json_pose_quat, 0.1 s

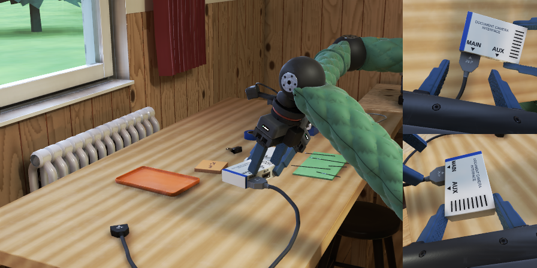R 491 619 105, 10 80 -59, 99 -12 0, 70. L 434 707 148, 41 -5 -91, -12 -99 0, 64. Camera -145 1664 539, 59 -76 -28, -79 -61 -2
{"right": {"position": [0.491, 0.619, 0.105], "rotation": [0.300, -0.667, -0.592, -0.338], "gripper": 0.070}, "left": {"position": [0.434, 0.707, 0.148], "rotation": [0.011, 0.976, -0.059, 0.209], "gripper": 0.064}}

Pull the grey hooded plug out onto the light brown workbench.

{"right": {"position": [0.492, 0.619, 0.109], "rotation": [0.302, -0.666, -0.591, -0.340], "gripper": 0.060}, "left": {"position": [0.433, 0.706, 0.147], "rotation": [0.012, 0.976, -0.058, 0.209]}}
